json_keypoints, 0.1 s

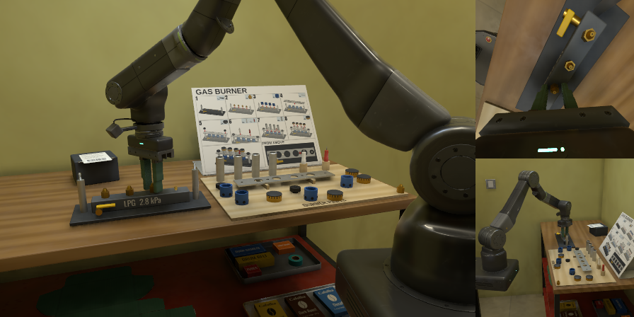R 425 492 56, 0 0 -100, 66 75 0, 27. Base. Camera -409 337 325, 97 -6 -24, -6 -100 -1
{"arm": {"points": [425.0, 492.3, 176.3, 409.0, 474.6, 56.4, 440.1, 510.2, 56.3]}, "base": [0.0, 0.0, 0.000]}

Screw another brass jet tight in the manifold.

{"arm": {"points": [424.3, 492.5, 175.5, 417.9, 470.0, 55.5, 430.3, 515.6, 55.6]}, "base": [0.0, -0.1, 0.000]}
